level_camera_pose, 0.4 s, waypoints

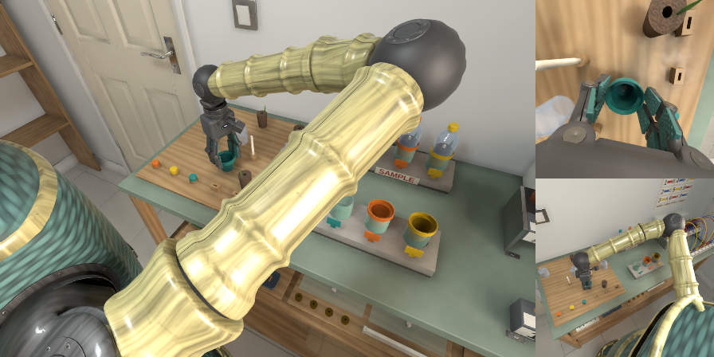R -155 567 681, 1 100 0, -74 0 -67, 57. Camera 627, -3 70 71, 100 5 0
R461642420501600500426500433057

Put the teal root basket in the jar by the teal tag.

R472625414501600500426500433053
